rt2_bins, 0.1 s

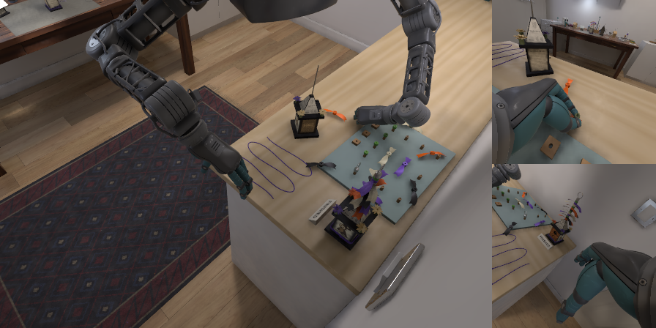R 412 -385 1016, 1 0 -100, 78 63 0, 96, tips 15 -12 123, 21 106 124, 4 106 125, -13 107 122. L 233 241 819, -52 39 -76, 51 85 9, 1, tips 15 -35 125, 16 -58 126, 6 -44 71, -10 -40 63. Base. Camera 815 -533 1612, -55 28 -79, 43 90 1

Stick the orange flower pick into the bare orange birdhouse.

0 128 128 128 128 128 128 0 128 128 128 128 128 128 128 128 128 128 128 128 128 128 130 128 128 128 255 128 128 128 128 128 128 128 128 128 128 128 128 128 128 128
